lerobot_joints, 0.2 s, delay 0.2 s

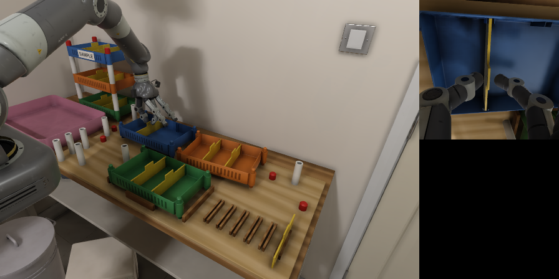R joints -15 63 10 65 -37 67 103, 710 213 903, -1 -13 -99, -1 -99 13, 16, tips 0 -21 176, 30 123 158, 0 18 178, -30 123 158. Torso joints 856. Camera -60 -571 1422, 74 45 -50, 53 -85 3
{"j1.pos": -15.3, "j2.pos": 62.9, "j3.pos": 10.1, "j4.pos": 65.1, "j5.pos": -37.0, "j6.pos": 66.7, "j7.pos": 103.3, "grip.pos": 11, "thumb_x.pos": 0.0, "thumb_y.pos": -21.2, "thumb_z.pos": 176.1, "index_x.pos": 30.3, "index_y.pos": 123.1, "index_z.pos": 158.4, "middle_x.pos": 0.0, "middle_y.pos": 18.2, "middle_z.pos": 177.9, "ring_x.pos": -30.3, "ring_y.pos": 122.6, "ring_z.pos": 158.5, "t1.pos": 856.1}

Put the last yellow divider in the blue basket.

{"j1.pos": -12.8, "j2.pos": 56.4, "j3.pos": 10.0, "j4.pos": 71.8, "j5.pos": -36.2, "j6.pos": 66.1, "j7.pos": 101.7, "grip.pos": 10, "thumb_x.pos": 0.0, "thumb_y.pos": -20.8, "thumb_z.pos": 176.1, "index_x.pos": 30.3, "index_y.pos": 123.6, "index_z.pos": 158.0, "middle_x.pos": 0.0, "middle_y.pos": 18.4, "middle_z.pos": 177.8, "ring_x.pos": -30.3, "ring_y.pos": 124.5, "ring_z.pos": 156.6, "t1.pos": 856.1}
